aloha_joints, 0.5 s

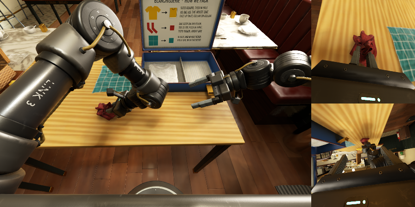R joints 96 58 -107 119 -24 20 73, 476 -149 167, 6 85 -53, -100 7 0, 100. L joints 105 -16 -143 99 -83 11 90, 490 214 49, 18 76 -63, 97 -23 0, 18. Torso joints 650. Base. Head 0 52. Camera 125 0 558, 61 0 -79, 0 -100 0
[1.826, -0.284, -2.495, 1.731, -1.454, 0.185, 1.575, 0.17, 1.683, 1.008, -1.870, 2.078, -0.410, 0.346, 1.281, 0.91, 0.650, 0.000, 0.000, 0.000, 0.001, 0.909]

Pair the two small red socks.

[1.848, -0.299, -2.444, 1.729, -1.455, 0.216, 1.577, 0.40, 1.683, 1.008, -1.870, 2.078, -0.410, 0.346, 1.280, 0.91, 0.650, 0.000, 0.000, 0.000, 0.002, 0.909]
